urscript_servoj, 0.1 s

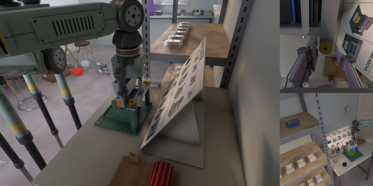R joints 74 110 -73 127 -64 91 141, 578 -33 143, -1 0 -100, 100 9 -1, 35. Torso joints 617. Base. Camera 753 -410 435, -30 78 -54, 94 33 -5
servoj([1.2888, 1.9177, -1.2780, 2.2087, -1.1173, 1.5903, 2.4540])
rq_move(180)
set_torso([0.617])
set_base([0.000, 0.000, 0.0000])

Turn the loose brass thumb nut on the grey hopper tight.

servoj([1.2575, 1.8281, -1.2385, 2.2105, -1.1641, 1.6773, 1.9554])
